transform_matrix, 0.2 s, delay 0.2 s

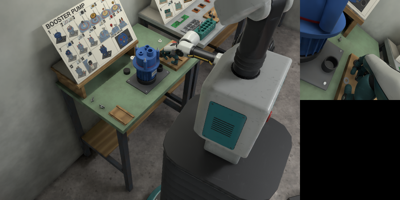R 438 -498 813, 0 0 -100, 98 -21 0, 15, tips 17 26 106, 17 68 108, 7 43 74, -10 40 66, -22 39 59. Base. Camera -74 542 1898, 33 -54 -77, -86 -52 0
matrix: 0.211 0.977 0.002 0.438 0.977 -0.211 0.001 -0.498 0.002 0.001 -1.000 0.813; gripper: 0.015; thumb: 0.017 0.026 0.106; index: 0.017 0.068 0.108; middle: 0.007 0.043 0.074; ring: -0.010 0.040 0.066; little: -0.022 0.039 0.059
base: 0.000 0.000 0.000

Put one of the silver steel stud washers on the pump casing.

matrix: 0.212 0.977 0.004 0.439 0.977 -0.212 0.003 -0.498 0.004 0.003 -1.000 0.795; thumb: 0.017 0.026 0.107; index: 0.017 0.067 0.108; little: -0.021 0.039 0.059
